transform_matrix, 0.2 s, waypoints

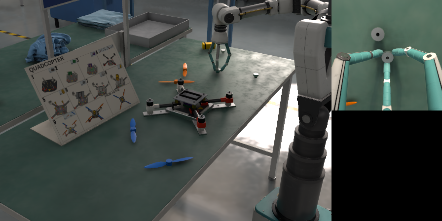R 615 -203 18, 0 0 -100, -100 -1 0, 22, tips 0 -15 200, 16 10 200, -16 10 200. Base. Camera -512 1300 817, 62 -62 -49, -71 -71 0
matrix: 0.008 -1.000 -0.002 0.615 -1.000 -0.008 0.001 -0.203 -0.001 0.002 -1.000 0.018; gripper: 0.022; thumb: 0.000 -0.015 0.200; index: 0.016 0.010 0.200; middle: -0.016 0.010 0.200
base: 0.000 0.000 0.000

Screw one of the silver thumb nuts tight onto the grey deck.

gripper: 0.006; thumb: 0.000 -0.012 0.199; index: 0.012 0.007 0.199; middle: -0.012 0.007 0.199
